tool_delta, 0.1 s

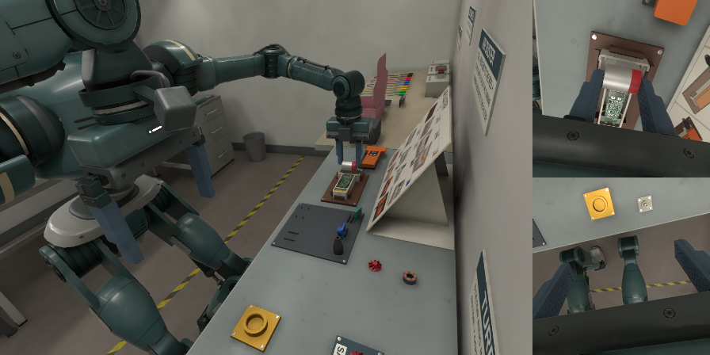R -138 178 265, 0 100 0, -48 0 -88, 110. L 177 380 723, 0 100 0, 88 0 -48, 39. Base. Camera 445, -8 48 87, 99 16 0

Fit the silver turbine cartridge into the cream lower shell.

R500500500 L500500505500500500494 B500500500
